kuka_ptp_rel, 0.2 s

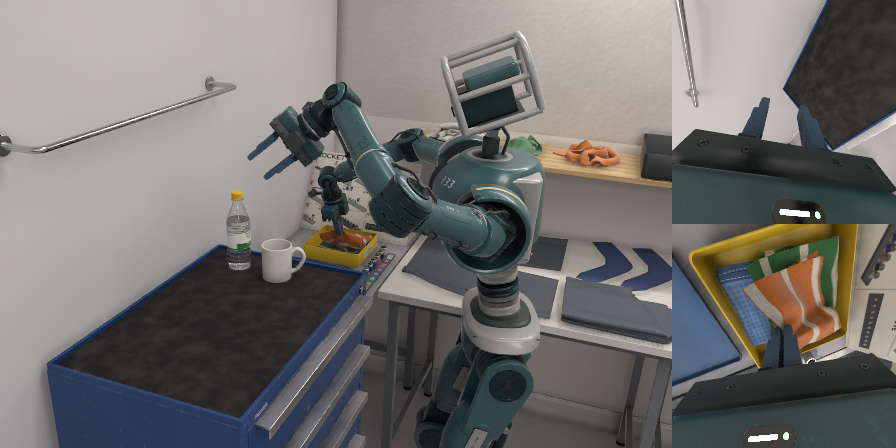R joints 83 67 -114 62 -92 72 18, 414 -603 95, -18 -21 -96, -31 -92 26, 3. L joints 126 49 -85 108 -101 87 150, 510 201 566, 77 0 -64, -64 0 -77, 40. Torso joints 479. Base. Camera 240 1509 973, 8 -92 -37, -100 -10 2

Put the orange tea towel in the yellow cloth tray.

R: PTP_REL {A1 -1.06, A2 -0.41, A3 -0.07, A4 1.05, A5 -0.48, A6 -1.73, A7 1.51}
R: GRIP(1.8)
